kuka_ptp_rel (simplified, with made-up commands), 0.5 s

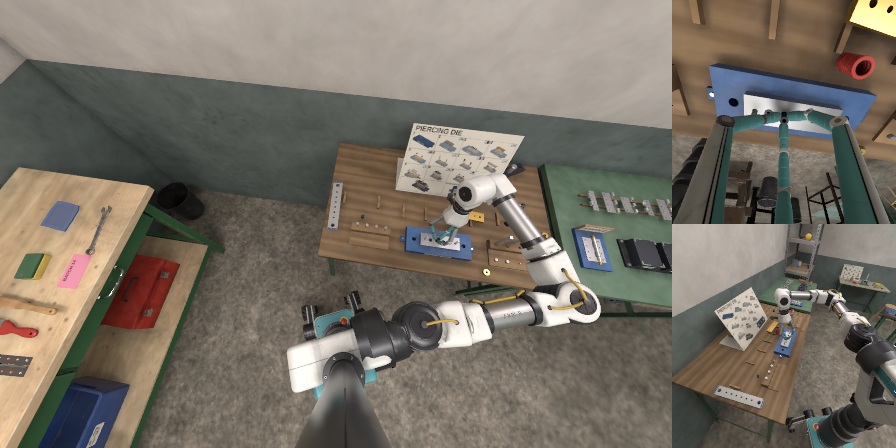R joints 92 102 -83 108 -84 103 -39, 303 -502 62, -20 5 -98, -69 -72 10, 9, tips 0 -11 199, 10 5 199, -9 5 199. Torso joints 259. Base. Camera 134 -26 938, 36 -9 -93, -26 -97 -1

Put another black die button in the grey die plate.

PTP_REL {A1 -0.64, A2 -1.17, A3 -0.14, A4 -1.50, A5 0.22, A6 0.78, A7 -0.21}
GRIP(0.0)
